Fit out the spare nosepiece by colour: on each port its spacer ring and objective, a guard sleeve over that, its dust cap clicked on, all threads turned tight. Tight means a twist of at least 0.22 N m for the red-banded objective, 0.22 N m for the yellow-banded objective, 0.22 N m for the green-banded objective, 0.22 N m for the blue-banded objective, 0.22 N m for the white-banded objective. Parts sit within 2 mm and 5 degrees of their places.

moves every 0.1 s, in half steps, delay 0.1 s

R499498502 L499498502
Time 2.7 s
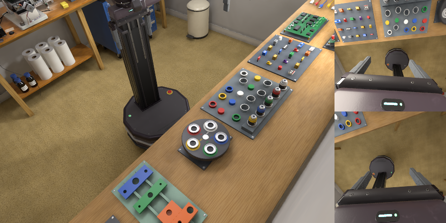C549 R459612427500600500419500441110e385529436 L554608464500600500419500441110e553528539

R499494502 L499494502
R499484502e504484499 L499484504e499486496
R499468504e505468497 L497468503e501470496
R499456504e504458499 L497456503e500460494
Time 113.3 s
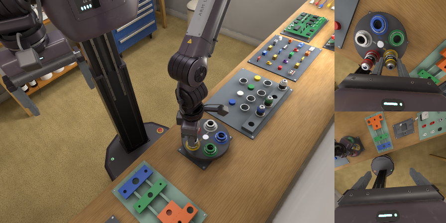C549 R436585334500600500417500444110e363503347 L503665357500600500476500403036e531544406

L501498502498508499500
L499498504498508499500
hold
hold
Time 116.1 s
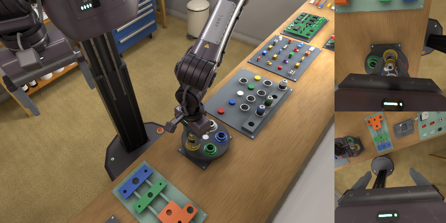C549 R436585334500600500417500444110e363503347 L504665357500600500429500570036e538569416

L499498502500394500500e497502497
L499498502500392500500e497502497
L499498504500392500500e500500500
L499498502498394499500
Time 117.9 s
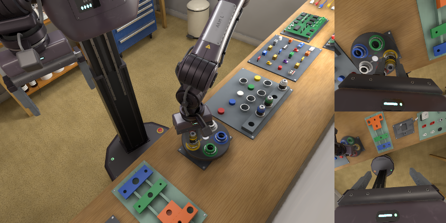C549 R436585334500600500417500444110e363503347 L504665357500600500402500481027e538570417

L499498504500606500500
L499498504500606500500
L499498504500606500500e494470484
L499498504500606500500
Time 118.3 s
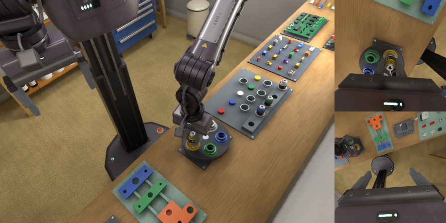C549 R436585334500600500417500444110e363503347 L504665357500600500419500559027e538565415

L499498504500608500500
L499498504500608500500
L499498504500606500500e490468485
L499498504500606500500
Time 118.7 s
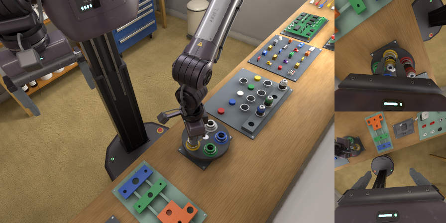C549 R436585334500600500417500444110e363503347 L504665357500600500488500599027e537559412

L499498504500602500500
L499498504500576500500
L499498504500550500500
L499498504500538500500
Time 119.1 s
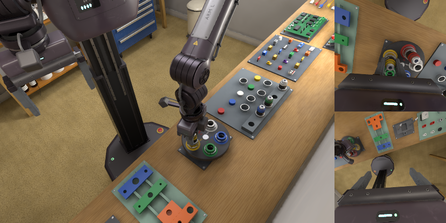C549 R436585334500600500417500444110e363503347 L504665357500600500552500586027e535553409

L499498504500534500500
L499498504500534500500e492486490
L499498504500540500500
L499498504500566500500
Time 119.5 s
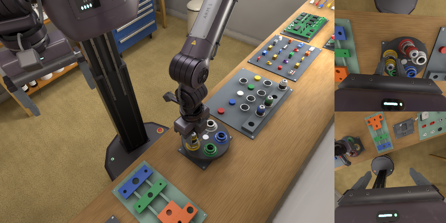C549 R436585334500600500417500444110e363503347 L504665357500600500574500568027e534550408

L499498504500592500500e495492495
L499498504500604500500e502506501
L499498504500606500500
L499498504500606500500e493496494
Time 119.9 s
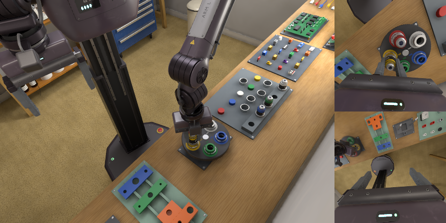C549 R436585334500600500417500444110e363503347 L504665357500600500600500504027e533548407

L499498504500602500500e500508500
L499498504500576500500
L501498504500550500500
L501498504500538500500e500508500
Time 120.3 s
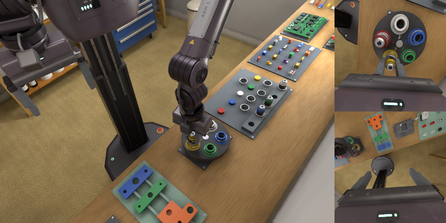C549 R436585334500600500417500444110e363503347 L504665357500600500581500442027e533547407

L501498504500536500500
L501498504500534500500e500506500
L499498504500540500500
L499498504500566500500e499502498
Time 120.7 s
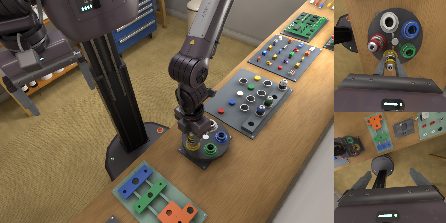C549 R436585334500600500417500445110e363503347 L504665357500600500562500421027e533548407

L499498504500592500500e499502498
L501498504500604500500e493496494
L501498504500602500510
L501498504500572500500
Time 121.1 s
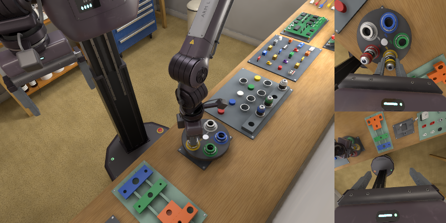C549 R436585334500600500417500444110e363503347 L504665357500600500497500400027e533547407

L501498504500540500500
L499498502500518500500
hold
hold
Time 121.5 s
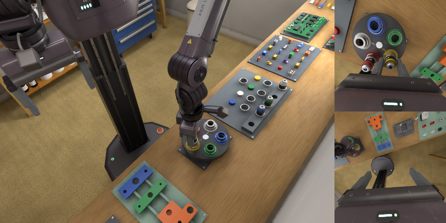C549 R436585334500600500417500444110e363503347 L503665357500600500469500405037e531544405

hold
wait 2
L501498504500468500500
L501498504500434500500
L501500502498412499500
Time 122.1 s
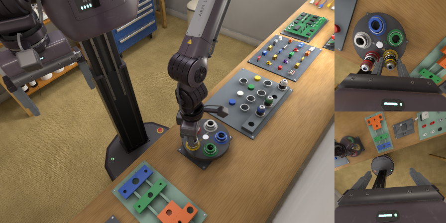C549 R436585334500600500417500444110e363503347 L504665357500600500479500402037e531545406

L499500502498398499500
L499498502500394500500
L501498502500394500500
L499498502500394500500
